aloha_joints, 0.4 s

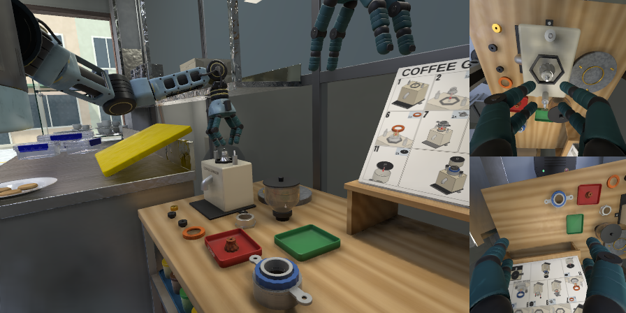R joints 98 12 -74 57 -93 109 136, 564 -78 389, 0 0 -100, 0 100 0, 112, tips 19 -66 131, 19 66 131, -19 66 131, -19 -66 131. L joints 53 55 -36 72 -107 100 19, 534 417 220, 4 -17 -98, 97 22 1, 35, tips 18 25 131, 19 -26 131, -19 -24 131, -19 25 131. Torso joints 738. Base. Camera 256 -387 324, 35 92 -18, 93 -36 -6
[0.924, 0.956, -0.630, 1.262, -1.874, 1.743, 0.335, 0.31, 0.018, 0.025, 0.131, 0.019, -0.026, 0.131, -0.019, -0.024, 0.131, -0.019, 0.025, 0.131, 1.717, 0.206, -1.296, 0.992, -1.618, 1.904, 2.369, 1.00, 0.019, -0.066, 0.131, 0.019, 0.066, 0.131, -0.019, 0.066, 0.131, -0.019, -0.066, 0.131, 0.738, 0.000, 0.000, 0.000]

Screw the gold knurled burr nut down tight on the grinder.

[0.939, 1.262, -0.620, 1.570, -1.616, 1.849, 0.344, 0.32, 0.018, 0.026, 0.131, 0.019, -0.026, 0.132, -0.019, -0.024, 0.131, -0.019, 0.025, 0.131, 1.716, 0.208, -1.295, 1.000, -1.618, 1.904, 2.373, 1.00, 0.019, -0.066, 0.131, 0.019, 0.066, 0.131, -0.019, 0.066, 0.131, -0.019, -0.066, 0.131, 0.738, 0.000, 0.000, 0.000]
